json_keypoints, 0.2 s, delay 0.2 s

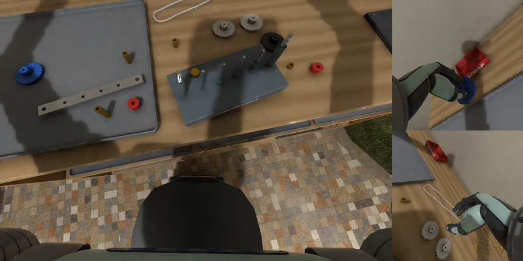R 646 -59 153, 0 0 -100, 88 48 0, 30, tips 12 18 105, 20 61 105, 5 60 105. L 705 400 134, 3 1 -100, -94 -33 -4, 12, tips 13 -26 105, 20 -50 105, 5 -52 105. Base. Head 1 48. Camera 292 2 272, 27 1 -96, 1 -100 -1
{"right": {"points": [645.6, -59.2, 272.6, 624.0, -71.2, 152.5, 668.2, -46.9, 152.7], "thumb": [12.2, 17.6, 104.7], "index": [19.9, 60.8, 105.5], "middle": [5.0, 60.4, 105.4]}, "left": {"points": [700.9, 398.1, 253.7, 690.1, 394.7, 133.2, 720.1, 405.1, 134.4], "thumb": [12.7, -26.4, 104.6], "index": [19.6, -49.8, 105.4], "middle": [4.8, -51.6, 105.0]}, "base": [0.0, 0.0, 0.000], "head": [0.013, 0.837]}

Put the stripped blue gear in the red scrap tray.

{"right": {"points": [645.9, -59.3, 272.4, 624.2, -71.2, 152.3, 668.3, -46.9, 152.5], "thumb": [12.4, 17.4, 104.2], "index": [19.9, 61.6, 105.2], "middle": [4.9, 60.8, 104.7]}, "left": {"points": [778.5, 388.1, 213.3, 785.4, 390.9, 93.1, 804.1, 397.3, 96.0], "thumb": [13.7, -36.9, 101.6], "index": [18.6, -43.8, 103.4], "middle": [4.8, -47.3, 103.7]}, "base": [0.1, 0.3, 0.000]}
